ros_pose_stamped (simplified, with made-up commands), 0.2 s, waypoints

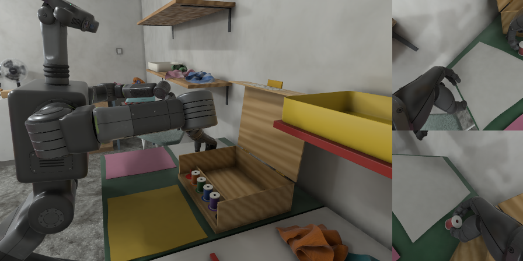R 533 69 38, 0 0 -100, 94 35 0, 24, tips 15 25 124, 24 64 126, 7 64 125, -10 41 57, -21 40 52. L 530 312 108, 0 0 -100, -98 17 0, 49, tips 15 -15 125, 24 -79 125, 6 -79 125, -10 -40 66, -22 -39 60. Base. Camera 147 -816 492, 35 88 -32, 93 -37 -1
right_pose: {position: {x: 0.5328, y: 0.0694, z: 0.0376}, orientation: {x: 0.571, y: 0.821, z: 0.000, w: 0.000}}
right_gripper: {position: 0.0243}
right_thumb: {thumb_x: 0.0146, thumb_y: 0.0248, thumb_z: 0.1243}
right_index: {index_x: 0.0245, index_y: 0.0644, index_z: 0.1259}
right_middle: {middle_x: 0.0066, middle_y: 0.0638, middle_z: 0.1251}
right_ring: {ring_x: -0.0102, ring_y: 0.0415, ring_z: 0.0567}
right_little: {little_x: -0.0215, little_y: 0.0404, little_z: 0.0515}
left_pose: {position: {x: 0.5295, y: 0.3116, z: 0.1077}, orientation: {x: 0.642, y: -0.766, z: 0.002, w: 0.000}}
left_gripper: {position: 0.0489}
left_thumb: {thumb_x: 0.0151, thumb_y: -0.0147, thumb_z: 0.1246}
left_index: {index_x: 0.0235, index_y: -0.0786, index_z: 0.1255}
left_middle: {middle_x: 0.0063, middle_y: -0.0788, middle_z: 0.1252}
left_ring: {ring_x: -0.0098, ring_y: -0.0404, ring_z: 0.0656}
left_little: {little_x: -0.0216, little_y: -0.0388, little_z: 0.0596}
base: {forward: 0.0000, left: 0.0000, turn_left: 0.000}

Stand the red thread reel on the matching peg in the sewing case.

right_pose: {position: {x: 0.5332, y: 0.0689, z: 0.0376}, orientation: {x: 0.572, y: 0.821, z: 0.002, w: 0.001}}
right_gripper: {position: 0.0096}
right_thumb: {thumb_x: 0.0176, thumb_y: 0.0378, thumb_z: 0.1213}
right_index: {index_x: 0.0231, index_y: 0.0570, index_z: 0.1238}
right_middle: {middle_x: 0.0063, middle_y: 0.0595, middle_z: 0.1235}
right_ring: {ring_x: -0.0095, ring_y: 0.0410, ring_z: 0.0569}
right_little: {little_x: -0.0207, little_y: 0.0395, little_z: 0.0521}
left_pose: {position: {x: 0.5296, y: 0.3116, z: 0.1076}, orientation: {x: 0.640, y: -0.768, z: 0.001, w: 0.000}}
left_gripper: {position: 0.0485}
left_thumb: {thumb_x: 0.0152, thumb_y: -0.0147, thumb_z: 0.1246}
left_index: {index_x: 0.0240, index_y: -0.0787, index_z: 0.1255}
left_middle: {middle_x: 0.0063, middle_y: -0.0791, middle_z: 0.1252}
left_ring: {ring_x: -0.0099, ring_y: -0.0409, ring_z: 0.0651}
left_little: {little_x: -0.0214, little_y: -0.0388, little_z: 0.0598}
base: {forward: 0.0006, left: 0.0006, turn_left: 0.000}
